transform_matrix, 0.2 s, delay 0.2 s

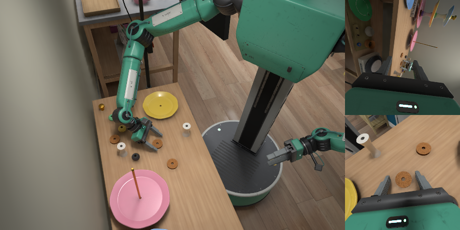R 494 -273 22, -28 65 -70, 92 39 -1, 71. L 327 181 124, 74 -56 -37, 30 -21 93, 60. Base. Camera 956 170 1051, -48 -37 -79, -62 79 1
right matrix: -0.272 0.920 -0.283 0.494 0.649 0.392 0.652 -0.273 0.711 -0.007 -0.703 0.022; gripper: 0.071
left matrix: 0.599 0.303 0.741 0.327 0.800 -0.208 -0.562 0.181 -0.016 0.930 -0.367 0.124; gripper: 0.060
base: 0.000 0.000 0.000

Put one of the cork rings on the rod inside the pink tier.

right matrix: -0.272 0.920 -0.282 0.494 0.649 0.392 0.652 -0.273 0.710 -0.006 -0.704 0.019
left matrix: 0.599 0.303 0.741 0.327 0.800 -0.208 -0.562 0.180 -0.016 0.930 -0.367 0.124
